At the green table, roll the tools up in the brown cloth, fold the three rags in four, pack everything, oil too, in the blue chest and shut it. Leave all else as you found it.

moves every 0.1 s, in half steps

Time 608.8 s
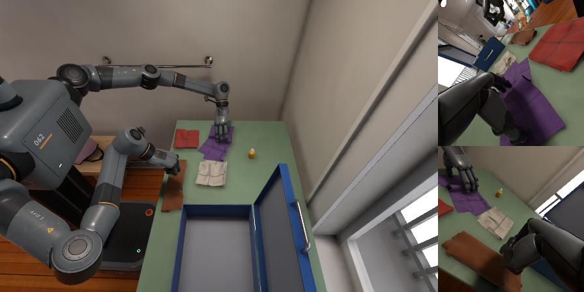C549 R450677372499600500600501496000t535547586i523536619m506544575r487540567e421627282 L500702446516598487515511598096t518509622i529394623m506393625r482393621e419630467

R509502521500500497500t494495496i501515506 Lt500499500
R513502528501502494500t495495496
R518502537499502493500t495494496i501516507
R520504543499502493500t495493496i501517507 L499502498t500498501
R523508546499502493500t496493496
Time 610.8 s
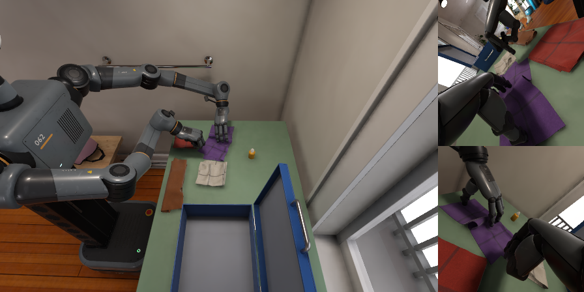C549 R473692417520598497597480488000t527542581i524549624m506544575r487540567e425634333 L500702446515598486515511598096t517509622i529394623m506393625r482393621e419630468

R504536507
R502532506t500501499
R501524502t500501499e498500510
R500518500e502490509
hold
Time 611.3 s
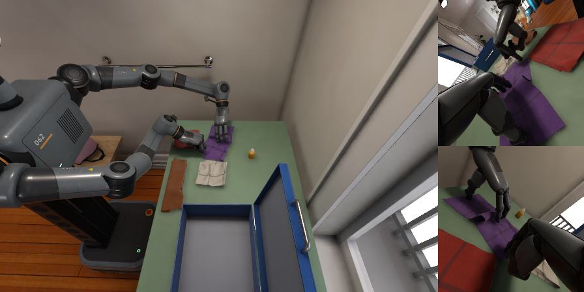C549 R474700418520598498597479488000t525543581i524548624m506544575r487540567e424635336 L500702446515598486515511598096t517509622i529394623m506393625r482393621e419630467

hold
hold
L500504500
hold
L499502498
hold
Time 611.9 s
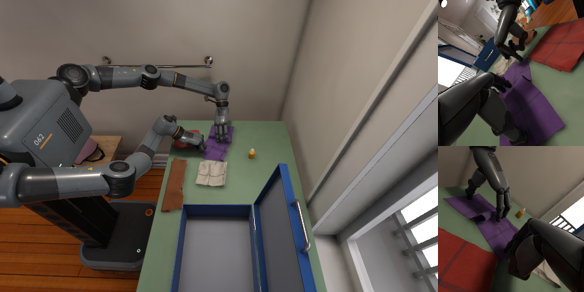C549 R474700418520598498597479488000t525543581i524548624m506544575r487540567e424635336 L499702446515598486515511598096t517509622i529394623m506393625r482393621e419630467

hold
hold
L500504500
hold
hold
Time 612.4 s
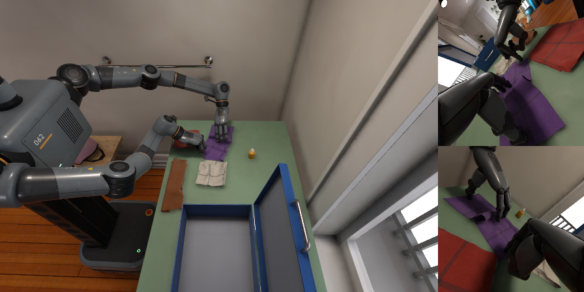C549 R474700418520598498597479488000t525543581i524548624m506544575r487540567e424635336 L499702446515598486515511598096t517509622i529394623m506393625r482393621e419630467

L499502498
hold
L500504500
hold
L499502498
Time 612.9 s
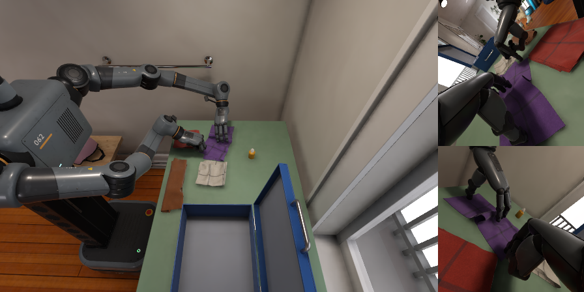C549 R474700418520598498597479488000t525543581i524548624m506544575r487540567e424635336 L499702446515598486515511598096t517509622i529394623m506393625r482393621e419630467

hold
hold
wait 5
L500504500t502499500
hold
L499502498
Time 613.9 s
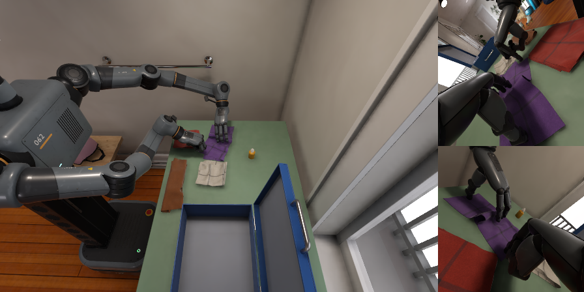C549 R474700418520598498597479488000t525543581i524548624m506544575r487540567e424635336 L500702446515598486515511598096t518509621i529394623m506393625r482393621e419630467

hold
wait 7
Lt501500501
hold
hold
R500502500 Lt501499500
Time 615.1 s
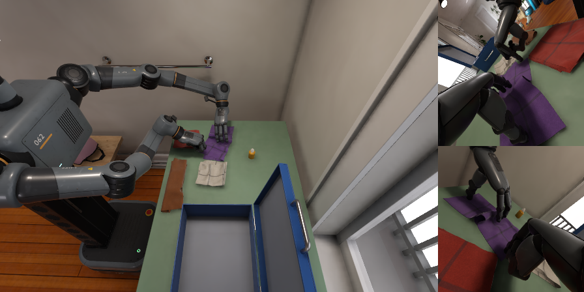C549 R474700418520598498597479488000t525543581i524548624m506544575r487540567e424635336 L499702446515598486516511598096t518509622i529394623m506393625r482393621e419630467

R500506503
R498508504
R498508504
R498506501 Lt501499501
R500504500 L500504500t501499500
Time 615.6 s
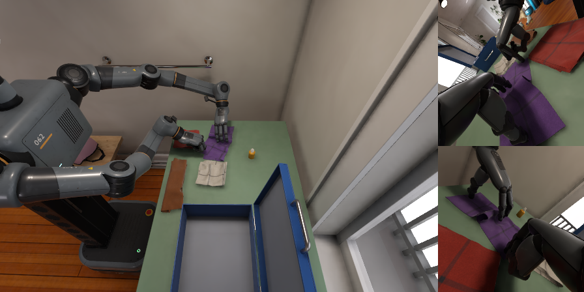C549 R473701419520598498597479488000t525543581i524548624m506544575r487540567e423636337 L499702446515598486515511598096t518509622i529394623m506393625r482393621e419630467

R500504500
R500504500
R500504500 L500502500t501498501
hold
R500502500t499501499
Rt499501500i500499500 L500504500t500499500
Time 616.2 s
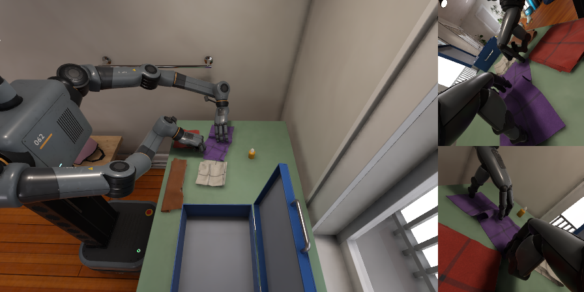C549 R473702419520598498597479488000t524544581i524548624m506544575r487540567e423636337 L499702446515598486515511598096t518508622i529394623m506393625r482393621e419630467

hold
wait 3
Ri500498499
hold
R500504497i500498499
R501502494
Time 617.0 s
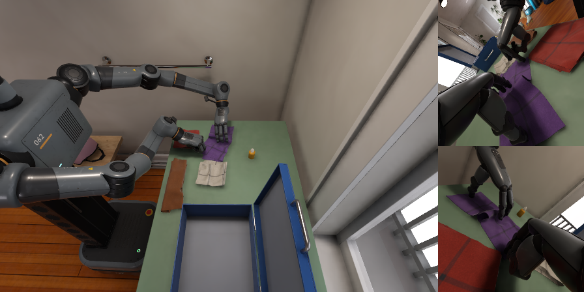C549 R473702419521598498597479488000t524544581i523546623m506544575r487540567e423636336 L499702446515598486515511598096t517509622i529394623m506393625r482393621e419630467

R501502489i500500501
R503502485499502498500 Lt501499501
R504502483
R504504483
R504502483 Lt501500500
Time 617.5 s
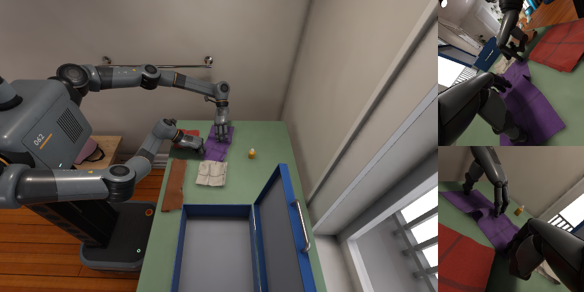C549 R474702415521598497597479488000t524544581i523547624m506544575r487540567e424636333 L499702446515598486515511598096t518508623i529394623m506393625r482393621e419630467

R504502483
R506504485
R507502484
R509502482
R509502482
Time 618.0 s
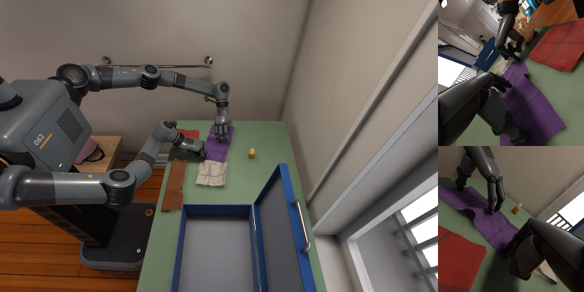C549 R475702410521598497597479488000t524544581i523547624m506544575r487540567e425636329 L499702446515598486515511598096t518509622i529394623m506393625r482393621e419630467

R510502484
R511504488 Lt500499500
R514504491
R515504493
R515504496 L500502500
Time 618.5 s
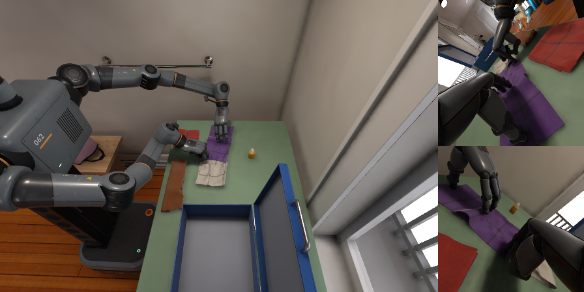C549 R478702408521598497597479488000t524544581i523546623m506544575r487540567e426636326 L499702446515598486515511598096t517508622i529394623m506393625r482393621e419630467

R513504497
R512504498i500501500 L500504500
hold
hold
Ri500502501
Lt501499500
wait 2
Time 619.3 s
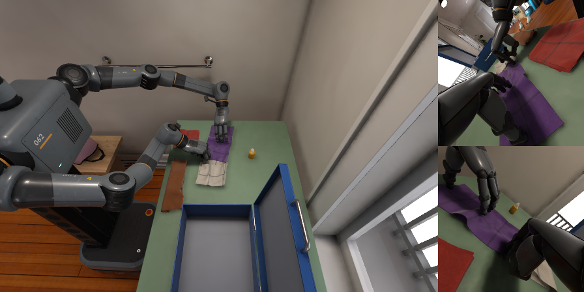C549 R479702407521598497597479488000t524544581i524548624m506544575r487540567e426636326 L499702446515598486515511598096t517509622i529394623m506393625r482393621e419630467

hold
R501502502
Lt502500500
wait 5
Ri500501500
Ri500500499
hold
Ri500501500
Ri500502501
hold
Ri500501500
hold
hold
hold
Ri500502501
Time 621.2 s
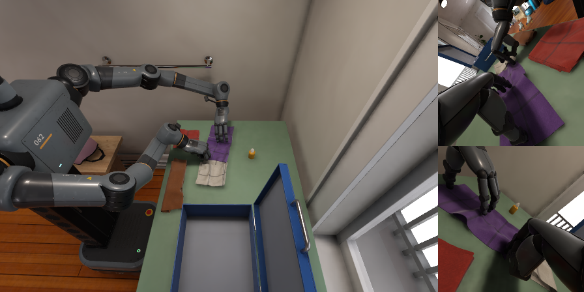C549 R479702407521598497597479488000t524544581i523547624m506544575r487540567e426636326 L499702446515598486515511598096t518509622i529394623m506393625r482393621e419630467

hold
Ri500501500
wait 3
Ri500502501
hold
hold
Ri500501500
Ri500500499
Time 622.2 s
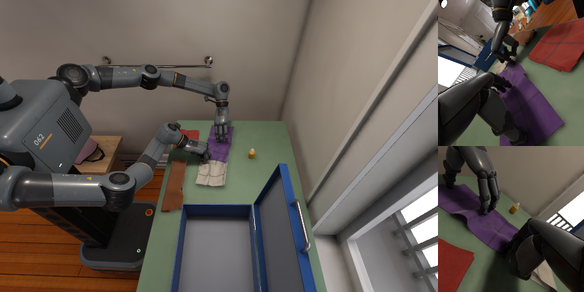C549 R479702407521598497597479488000t524544581i524548624m506544575r487540567e426636326 L499702446515598486515511598096t518509622i529394623m506393625r482393621e419630467

hold
Ri500501500
hold
Ri500502500
hold
hold
hold
hold
Ri500503500
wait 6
Ri500503501
Ri500504501
hold
Ri500503500
Ri500503501
R500500500i500504501
R500496500
R502492499i500503500
R502480499i500501500
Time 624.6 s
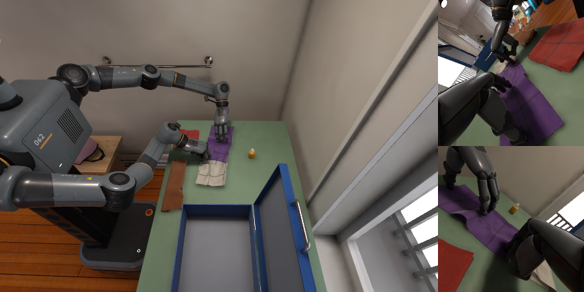C549 R479701407521598497597479488000t524544581i524549624m506544575r487540567e426635326 L499702446515598486515511598096t518509622i529394623m506393625r482393621e419630467

R499466498i500499500
R496460495500498503500
R494462492i500499500
R490466491
R486468486500500503500e508484478
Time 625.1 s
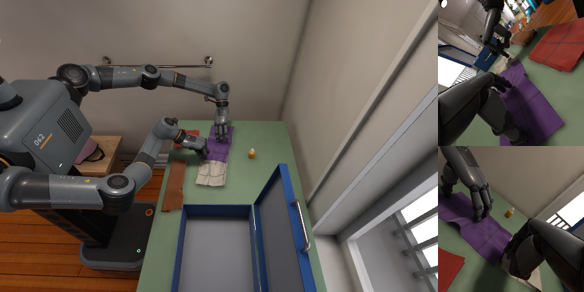C549 R478692406520598498597480489000t524544581i524548624m506544575r487540567e428632322 L499702446515598486515511598096t518509622i529394623m506393625r482393621e419630467

R482468481500498503500e508482472
R479468478500498503500e507484468
R475472474501498504500e505488465
R470476470
R466478466498500504500 Lt501499500
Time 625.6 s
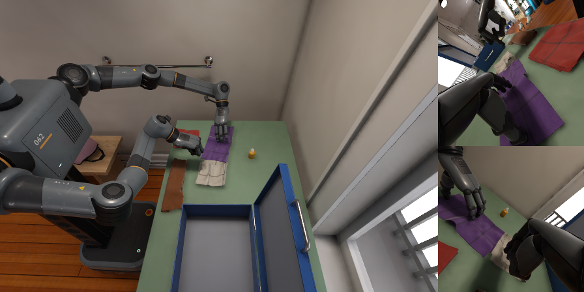C549 R471684399517598499598482490000t524544581i524548624m506544575r487540567e429628313 L499702446515598486515511598096t518509622i529394623m506393625r482393621e419630467

R464480463499498506500
R464484460
R465488461500498503500
R472494469498500504500e497494468 Lt501500501
R481498480498500504500
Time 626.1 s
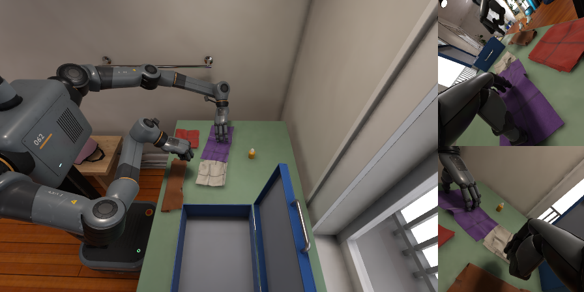C549 R462680389514599499599486491000t524544581i524548624m506544575r487540567e428628302 L499702446515598486515511598096t517509621i529394623m506393625r482393621e419630467

R490500491
R497500497
hold
hold
hold
hold
R501500502
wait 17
Lt500499500
hold
hold
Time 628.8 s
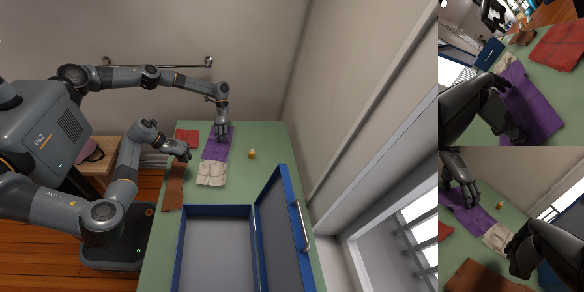C549 R460680388513599498599487492000t524544581i524548624m506544575r487540567e428627300 L499702446515598486515511598096t517508622i529394623m506393625r482393621e419630467

hold
Lt501500500
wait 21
L500504500
hold
hold
L500500500t500487503i499510502m500505500r500505500
L499496498498500501500t499483502i498516502m500511500r501510500
L499492496500500503500t500483501i499515501m500512500r501511500
L499486496501500504500i499511500m500512500r501511500
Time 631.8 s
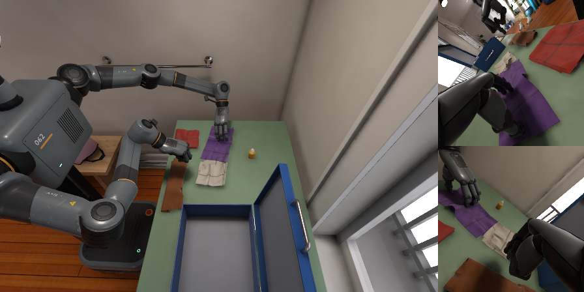C549 R460680388513599498599487492000t524544581i524548624m506544575r487540567e428627300 L499701446514598487515511598072t517494624i528409625m506403625r483403621e419629468

L498480494501500504500t500499500i499509500m500512500r501511500
R500500500 L495482491504502505500t500499500i500504500m500511500r501511500
L495488488504502505500t500498500i500503500m500505500r500505500
L497492487505500506500m500503500r500504500
L496496483504500507500t500496500i500504500r501507500
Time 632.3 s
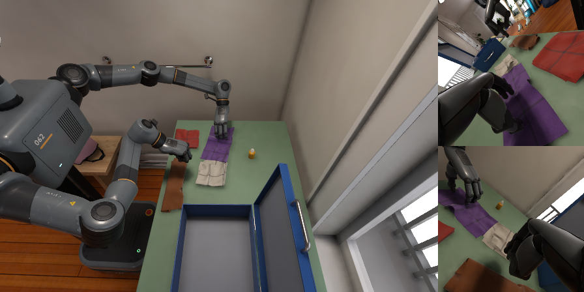C549 R460680388513599498599487492000t524544581i524548624m506544575r487540567e428627300 L498698444510599490515509598057t517490624i527417625m506416625r484415621e419626469

L495496481504502507500t499500500i500501500r500502500
L494498477505502506500t500496500i500503500m500502500
L494498474505502506500t500501500i500499500m500501500
L492498475505502506500
L494498477505502506500
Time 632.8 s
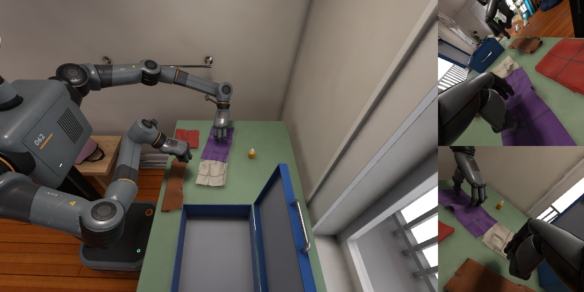C549 R460680388513599498599487492000t524544581i524548624m506544575r487540567e428627300 L496697438503600494517505598053t517488624i527419625m506418625r484418621e421625467

L495500481
L494502484503500503500
L494506487503500503500
L497512487503500503500
L497516490
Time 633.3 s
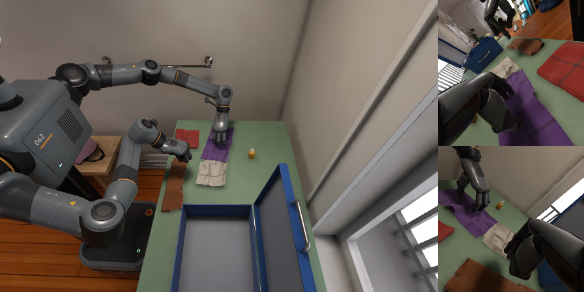C549 R460680388513599498599487492000t524544581i524548624m506544575r487540567e428627300 L495699434500600497517503599054t517489624i527418625m506418625r484418621e422624466

L499516493501500502500
L499512496
L499506498
L499502498
hold
